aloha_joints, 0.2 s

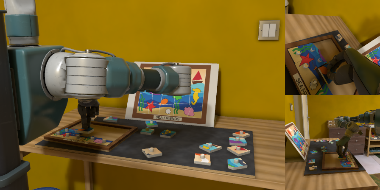R joints 80 30 -93 130 41 -82 80, 414 53 61, 0 -1 -100, 92 39 -1, 4, tips 15 37 124, 25 56 126, 6 57 125, -10 43 56, -22 42 51. Torso joints 602. Base. Camera -539 -505 432, 92 31 -23, 31 -95 -2
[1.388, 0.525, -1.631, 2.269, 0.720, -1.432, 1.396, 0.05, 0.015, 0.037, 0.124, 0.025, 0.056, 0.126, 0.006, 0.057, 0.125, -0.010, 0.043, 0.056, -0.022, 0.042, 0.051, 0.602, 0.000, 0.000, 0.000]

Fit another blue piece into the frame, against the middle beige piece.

[1.377, 0.502, -1.639, 2.259, 0.698, -1.452, 1.424, 0.00, 0.016, 0.045, 0.122, 0.022, 0.049, 0.124, 0.007, 0.053, 0.123, -0.011, 0.043, 0.056, -0.022, 0.042, 0.051, 0.602, 0.000, 0.000, 0.000]
